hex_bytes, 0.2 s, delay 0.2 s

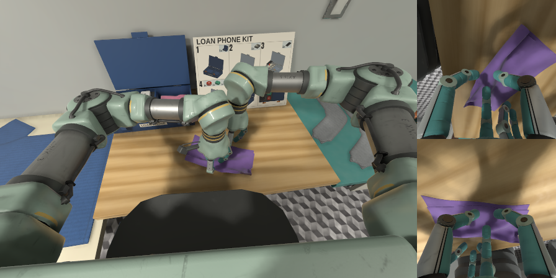R 78 492 360, -4 100 -7, 72 -2 -69, 30, tips 0 -23 147, 20 12 147, -20 11 146. L 18 492 270, 3 100 1, -72 2 69, 31, tips 0 23 147, 20 -12 147, -20 -12 147. Base. Head -4 53. Camera 543, 0 80 60, 100 0 0

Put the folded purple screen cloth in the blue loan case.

800800800800800800C8C8008008008008008008008008008037F97FF8127FB806C90800800800800800800800800800800800800800800
